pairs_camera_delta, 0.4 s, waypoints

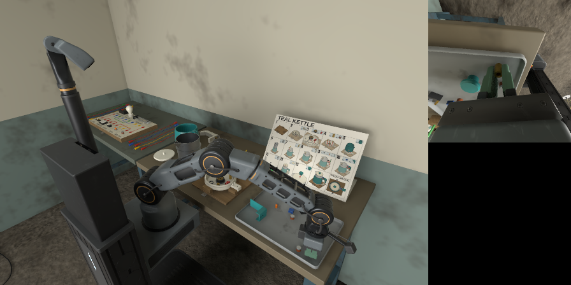R 325 363 790, 6 87 48, -48 45 -75, 13. Base. Camera 736, -6 -88 -47

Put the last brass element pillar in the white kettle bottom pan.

position x=-5 y=-19 z=-5 rotation rx=-0.1 ry=-1.8 rz=-0.9 grip=-13 | base forward=+0 left=+0 turn_left=+0.0
